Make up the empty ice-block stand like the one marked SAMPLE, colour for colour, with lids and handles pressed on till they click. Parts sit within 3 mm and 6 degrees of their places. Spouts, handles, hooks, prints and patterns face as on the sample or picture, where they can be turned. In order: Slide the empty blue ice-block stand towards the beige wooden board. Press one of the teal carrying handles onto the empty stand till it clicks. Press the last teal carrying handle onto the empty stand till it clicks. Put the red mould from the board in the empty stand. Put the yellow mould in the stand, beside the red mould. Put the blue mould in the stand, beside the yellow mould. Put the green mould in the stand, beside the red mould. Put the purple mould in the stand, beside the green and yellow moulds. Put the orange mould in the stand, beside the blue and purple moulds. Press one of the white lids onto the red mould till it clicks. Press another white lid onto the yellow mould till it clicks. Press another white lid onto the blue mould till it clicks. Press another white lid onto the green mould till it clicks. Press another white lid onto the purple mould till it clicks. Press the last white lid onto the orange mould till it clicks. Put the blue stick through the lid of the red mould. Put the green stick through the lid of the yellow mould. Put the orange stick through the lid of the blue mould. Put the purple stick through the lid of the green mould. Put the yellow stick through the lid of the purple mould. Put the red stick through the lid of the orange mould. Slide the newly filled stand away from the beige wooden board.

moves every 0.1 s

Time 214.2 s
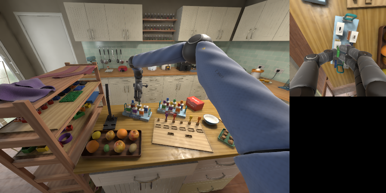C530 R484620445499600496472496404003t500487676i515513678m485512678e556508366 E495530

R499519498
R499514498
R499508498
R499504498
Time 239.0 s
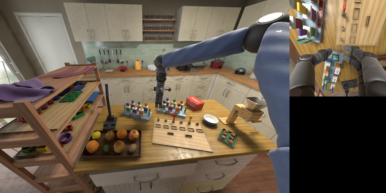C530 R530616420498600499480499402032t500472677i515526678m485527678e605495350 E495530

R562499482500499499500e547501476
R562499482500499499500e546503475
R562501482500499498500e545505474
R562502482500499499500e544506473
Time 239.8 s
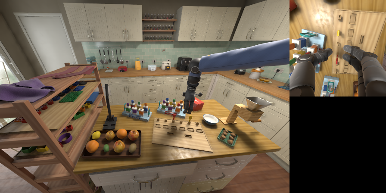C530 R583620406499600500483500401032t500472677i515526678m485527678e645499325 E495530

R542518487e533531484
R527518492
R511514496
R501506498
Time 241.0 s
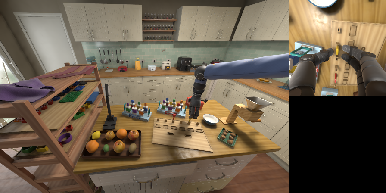C530 R594633405500600497483497401023t500477677i515522678m485522678e653511323 E495530

R500511498500500500500t500505500i500495500m500495500e505519504
R499506498t500505500i500495500m500495500
R499502499t500505500i500495500m500495500
Rt500505500i500495500m500495500
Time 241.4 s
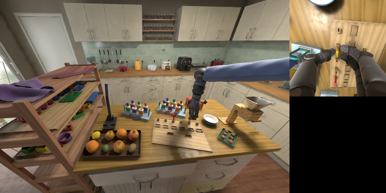C530 R594636405499600497483497401011t500483677i515516678m485516678e654515324 E495530

R499499499t500505500i500495500m500495500
Rt500505500i500495500m500495500
Rt500502500i500495500m500495500
Rt500502499i500498499m500498499
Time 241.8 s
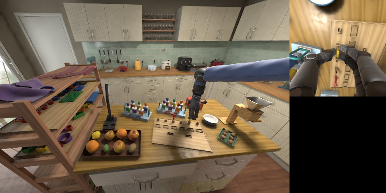C530 R594636405499600497483497401005t500486677i515513679m485513679e655515324 E495530

R499497499t500506497i500496498m500496498
R499492499t500510496i500494497m500494497
R498483499t500510496m500493497
R496469500t500510496i500493497m500493497
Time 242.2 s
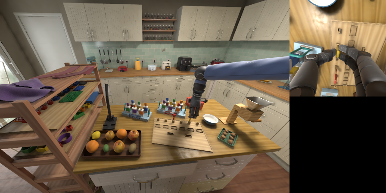C530 R594631405499600497483497401003t500487676i515512678m485512678e655514323 E495530

R491458501
R475456504e484479507
R459461508500501499500m500493497e472477517
R444470513500502499500e463480526
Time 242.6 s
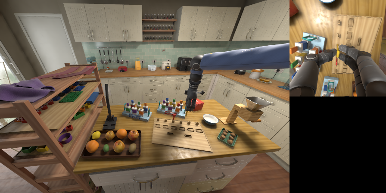C530 R581614408500600497482497402003t500487676i515512678m485512678e648505325 E495530

R438479514499503500500e460486530
R436486514500503500500e458490532
R437490513500503500500e457493531
R436493513500503500500e455496531
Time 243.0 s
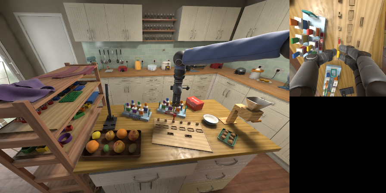C530 R555610414500600496478497403003t500487676i515512678m485512678e630499338 E495530

R435494513500503501500e453498530
R434496514501503501500e452500529
R434497514501504501500e451502527
R435498513500504500500e448504526
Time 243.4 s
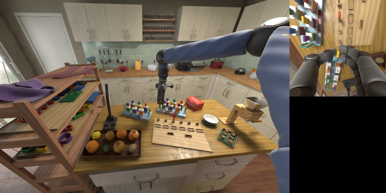C530 R528609420500600496473496404003t500487676i515512678m485512678e609498350 E495530

R435499513500504500500e447505524
R435499514501503500500e446506522
R435499514501503501500e444507520
R435498514501503501500
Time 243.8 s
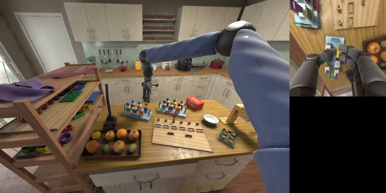C530 R500608426500600496468496405003t500487676i515512678m485512678e585499359 E495530

R436499513501503500500e440508515
R441499512501502500500e439498507
R449500510e445497503
R465500507501501501500e463503503
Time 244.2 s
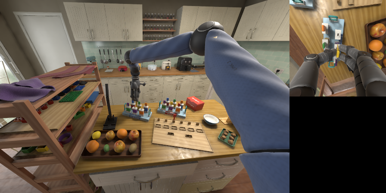C530 R477609431500600496466496406003t500487676i515512678m485512678e561498362 E495530

R479501504
R492500502
R498500499
hold
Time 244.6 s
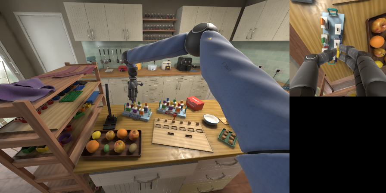C530 R474609432499600496465496406003t500487676i515512678m485512678e555499362 E495530

hold
hold
R500500499501496501500
R501502500502493501500
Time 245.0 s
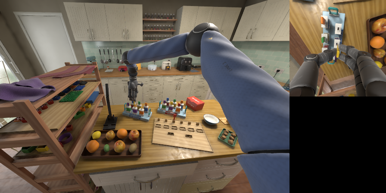C530 R474610432498600497469497405003t500487676i515512678m485512678e556499363 E495530

R501504500501494501500
R499504499
R499505499
R499505498
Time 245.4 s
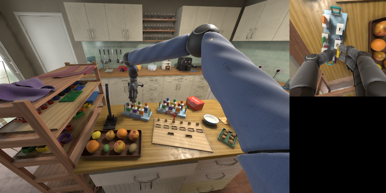C530 R474612433498600498472497404003t500487676i515512678m485512678e557500363 E495530

R499504498
R499503499
R499502499
hold
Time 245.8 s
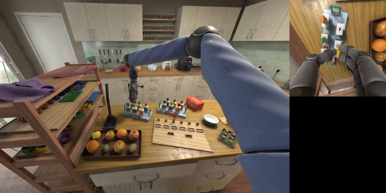C530 R474614433498600498472497404003t500487676i515512678m485512678e558501364 E495530

hold
hold
R499505498
R499512498
R499519499
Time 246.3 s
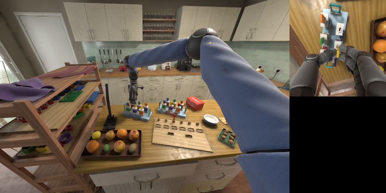C530 R474618433498600498472497404003t500487676i515512678m485512678e558503364 E495530

R499521499
R499519498
R499513498
R499508498
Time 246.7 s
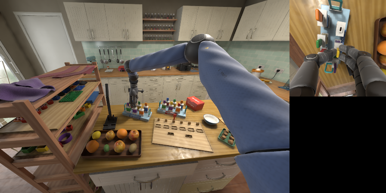C530 R474625432498600498472497404003t500487676i515512678m485512678e558508366 E495530

R499504498
R499501499
hold
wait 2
Rt500505498i500496499m500497499
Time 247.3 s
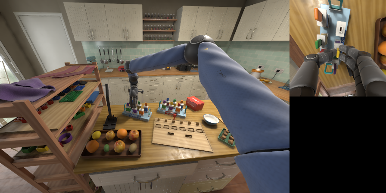C530 R474626433498600498472497404003t500487676i515512678m485512678e558509367 E495530

R499498499t500499500i500499500m500499500
Rt500498500i500502500m500501500
R499498498t500497500i500503500m500503500
Rt500497500i500504500m500504500
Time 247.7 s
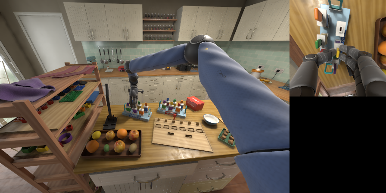C530 R474626432498600498472497404008t500484677i515514678m485514678e558509366 E495530

Rt500492500i500508500m500508500
R500498499t500488500i500511500m500512500
Ri500510500
hold
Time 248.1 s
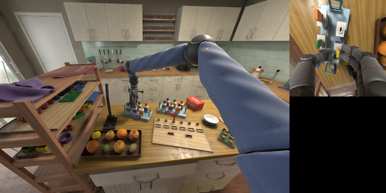C530 R474626432498600498472497404030t500473677i515525678m485525678e558509366 E495530

hold
R499493499
R500487498
R506482496e503490496
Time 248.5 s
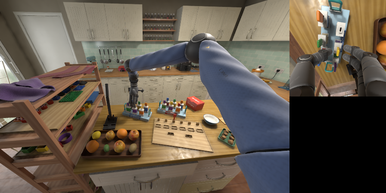C530 R475623432498600498472497404032t500472677i515527678m485527678e559507366 E495530

R516482494e513488495
R532485490500499500500e529489494
R545491486e542492493
R554495484500498499500
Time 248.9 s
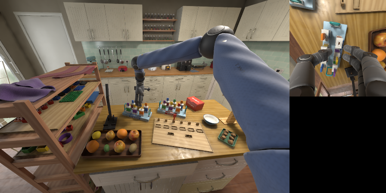C530 R490618428498600498473498404032t500472677i515527678m485527678e571502363 E495530

R557496484500498499500
R558498482500497499500
R558499482500497499500e550496484
R558499482500497499500e548496482
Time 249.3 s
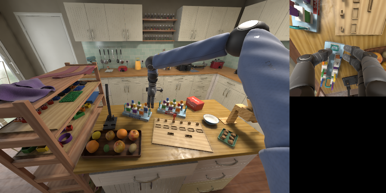C530 R515618421499600499477499403032t500472677i515527678m485527678e594499356 E495530

R558500482500497499500e547498481
R558501483500498499500e547501480
R558503483500498499500e546503479
R558505483500498498500e544504478
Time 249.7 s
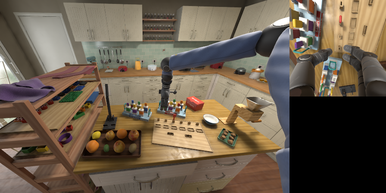C530 R540619415499600500481500402032t500472677i515527678m485527678e615498347 E495530

R556508483500498499500e542507478
R548511485500498499500
R538514487
R523514492
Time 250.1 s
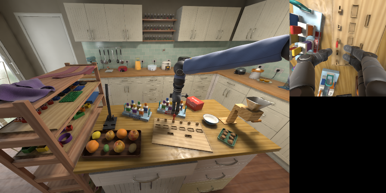C530 R559625409500600500483500401032t500472677i515527678m485527678e631501338 E495530

R510512496e511515500
R502506498e505513503
hold
R499498499
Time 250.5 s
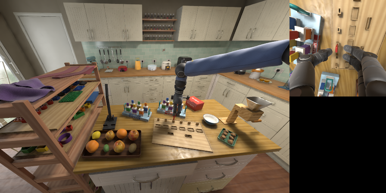C530 R561628409500600500483500401032t500472677i515527678m485527678e634505338 E495530

hold
R499499499t500504500i500496500m500496500
R499504501499500500500t500505500i500495500m500495500
R500510502497500500500t500505500i500495500m500495500
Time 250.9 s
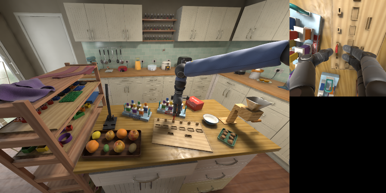C530 R561629410500600499483499401025t500476677i515523678m485523678e634505338 E495530

R500514502t500505500i500495500m500495500
R499514500499500500500t500505500i500495500m500495500
R499510498t500505500i500495500m500495500
R499506498t500505500i500495500m500495500
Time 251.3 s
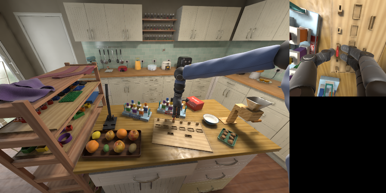C530 R561635410500600497483497402014t500481677i515518678m485518678e633508341 E495530

R499503498t500505500i500495500m500495500
Rt500505500i500495500m500495500
Rt500505500i500495500m500495500
Rt500505500i500494500m500495500
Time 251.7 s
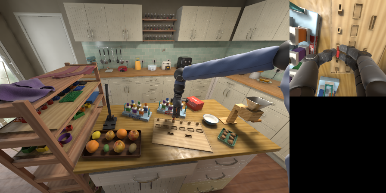C530 R561636410500600497483497402005t500486677i515513679m485513679e633509341 E495530

Rt500502499i500498499m500498499
Rt500505498i500496498m500496498
R499498499t500509496i500494497m500494497
R499492499t500510496i500493497m500493497
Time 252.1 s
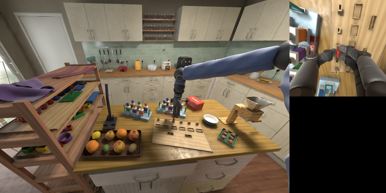C530 R561635410500600497483497402003t500487677i515513678m485513678e633509341 E495530

R498484499t500510496i500492497m500492497
R497472499e498487495
R494463500e495482495
R481458503500501500500e486481501
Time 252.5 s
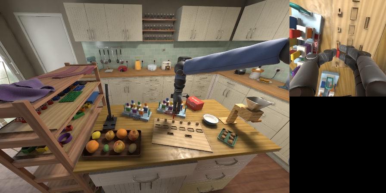C530 R559624410500600498483498402003t500487677i515512678m485512678e632504339 E495530

R466461507500502500500e474483509
R451469511500503500500e463486517
R443478512499504500500e456490522
R440484513500505500500
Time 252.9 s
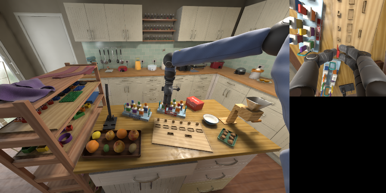C530 R539612415500600497478497403003t500487677i515512678m485512678e618496344 E495530

R440489513500505500500
R440492512500505500500
R439494512501505500500e449501522
R438495512501505500500e448502520
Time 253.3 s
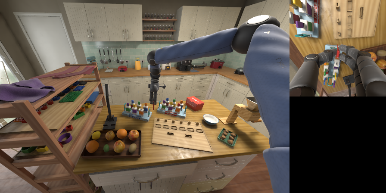C530 R514609420500600497470497405003t500487677i515512678m485512678e597496353 E495530

R439496512501505500500e448505518
R446498511e453508516
R455500509501502501500e461508512
R469500506501502501500
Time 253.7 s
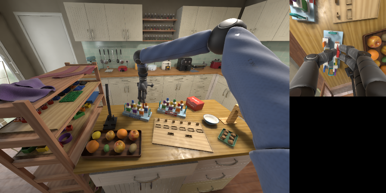C530 R493609425500600497466497406003t500487677i515512678m485512678e578497359 E495530

R481501502
R491500500
R497500499
hold
